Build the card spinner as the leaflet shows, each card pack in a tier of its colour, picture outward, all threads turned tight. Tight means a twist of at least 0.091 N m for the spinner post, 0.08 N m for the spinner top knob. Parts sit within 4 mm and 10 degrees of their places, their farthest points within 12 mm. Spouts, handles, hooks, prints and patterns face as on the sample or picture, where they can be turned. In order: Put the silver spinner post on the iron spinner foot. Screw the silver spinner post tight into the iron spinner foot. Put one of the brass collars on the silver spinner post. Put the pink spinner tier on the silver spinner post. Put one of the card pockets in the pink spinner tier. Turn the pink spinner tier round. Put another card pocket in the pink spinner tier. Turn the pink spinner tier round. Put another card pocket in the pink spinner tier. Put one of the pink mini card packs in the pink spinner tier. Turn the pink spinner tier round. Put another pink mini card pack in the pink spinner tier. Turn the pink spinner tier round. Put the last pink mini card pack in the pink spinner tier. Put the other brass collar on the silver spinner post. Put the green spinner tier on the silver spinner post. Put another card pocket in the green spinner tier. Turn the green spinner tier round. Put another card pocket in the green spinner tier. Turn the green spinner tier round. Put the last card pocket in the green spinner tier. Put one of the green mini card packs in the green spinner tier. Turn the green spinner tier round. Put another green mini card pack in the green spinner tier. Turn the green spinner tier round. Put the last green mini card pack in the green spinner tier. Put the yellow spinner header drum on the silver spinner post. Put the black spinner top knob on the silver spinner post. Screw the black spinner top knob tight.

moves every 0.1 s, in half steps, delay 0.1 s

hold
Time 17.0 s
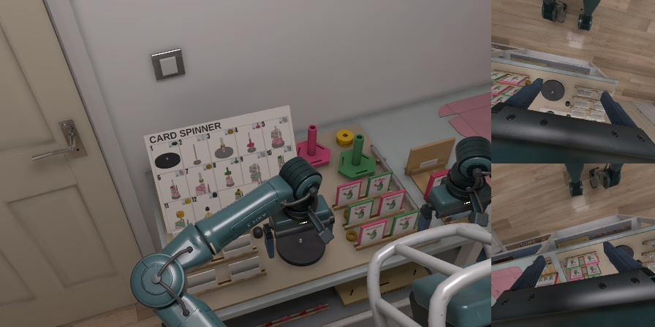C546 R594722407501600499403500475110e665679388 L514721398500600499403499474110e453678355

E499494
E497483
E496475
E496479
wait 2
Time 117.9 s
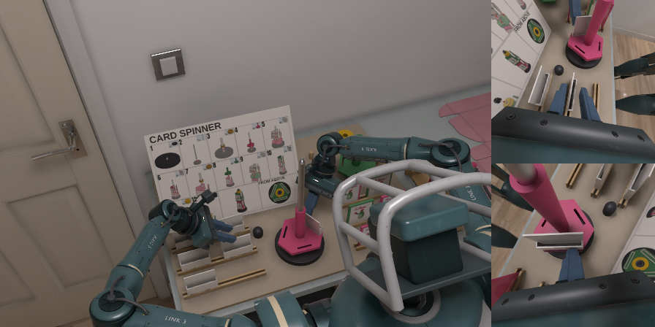C546 R527781464471587459418500558000e606716452 L475771444568571520528500404025e424715360

hold
hold
R507496506 L502510501
R517492513 L504522501
R526484516497510503500 L506538502500498500500
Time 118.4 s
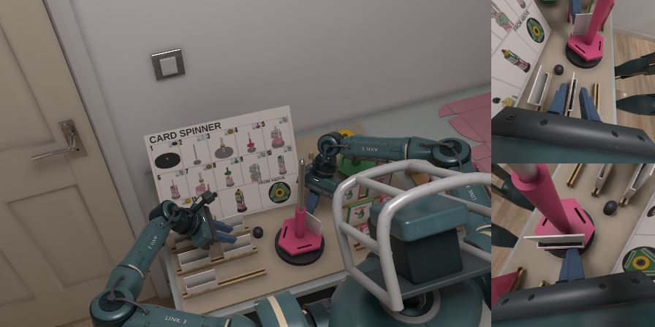C546 R528781465471587459418500558000e607716452 L475773444568571520528500404025e424716360

R535482510493520508500 L508546502
R532484497493526510500e571492494 L508540500
R525486486492530512500e569494491 L504528499499500502475
R520488481490530512500e570498487 L502516501
R522490482490530512500e569502485
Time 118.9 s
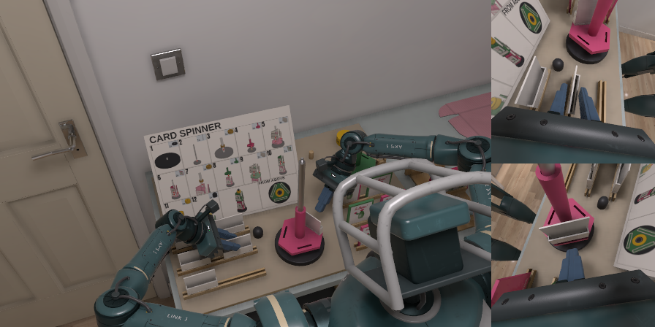C546 R535777465456581462432497574000e621714451 L477782444568571520529500404019e424719362

R522488482490532512500e568502481
R522488482490532514500e567502478
R522490482490530514500
R523490480490530512500
R521490464490528514500
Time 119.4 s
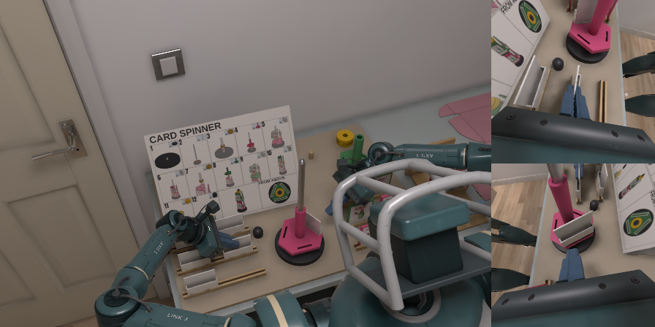C546 R541774460437572471457498590000e639715446 L477783444567571520529500404002e425719363

R519490449492524514500
R515494434494516513500
R509496428495506511500
R505498441496502507500
R503500461499500504500
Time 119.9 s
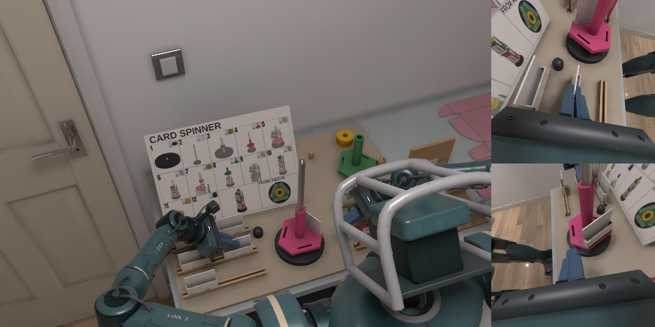C546 R545772444425563478472500596000e654716437 L477783444567571520529500404002e425719363

R501500482
hold
hold
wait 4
R499502502
hold
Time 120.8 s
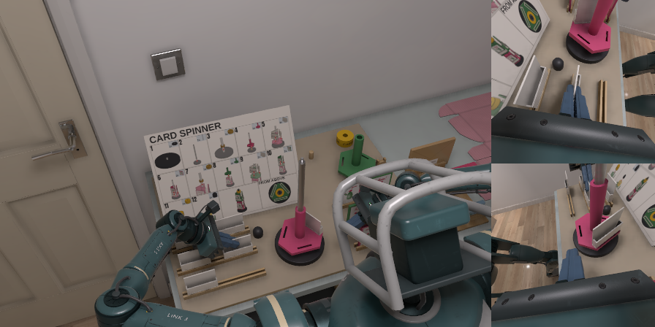C546 R545772441425562478471500596000e656716436 L477783444567571520529500404002e425719363

hold
hold
L500488500
L500474500
L500452500
L507436498
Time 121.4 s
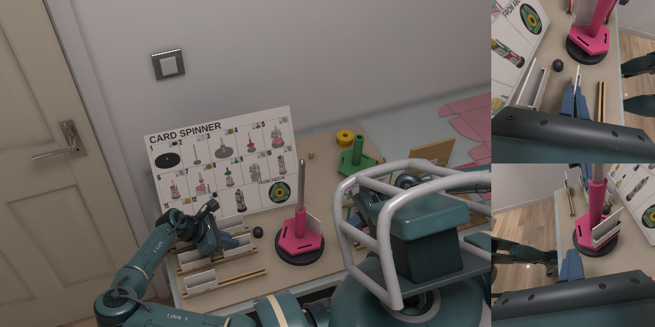C546 R545772441425562478471500596000e656716436 L477780444567571520529500404002e424718362

L536440492501500498500
L565456486501502498500
L585476481500504500500
L596490478500506500500
L598498479e510486530
